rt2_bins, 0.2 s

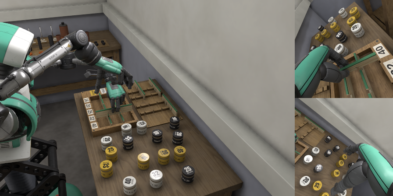R 429 -222 1189, 0 0 -100, 100 0 0, 96, tips 15 -12 123, 24 105 124, 6 106 125, -10 40 67, -22 39 60. L 466 -7 945, -1 -3 -100, -12 99 -3, 1, tips 15 -38 125, 25 -53 126, 7 -56 125, -10 -43 56, -22 -42 50. Base. Camera 280 -1004 1642, 29 80 -54, 94 -34 -1

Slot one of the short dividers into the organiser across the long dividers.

0 128 128 128 128 128 128 0 128 128 128 128 128 128 128 128 128 128 128 128 128 128 128 128 128 126 129 127 128 255 129 128 128 128 128 128 128 128 128 128 128 128 128 128 128 128 128 128
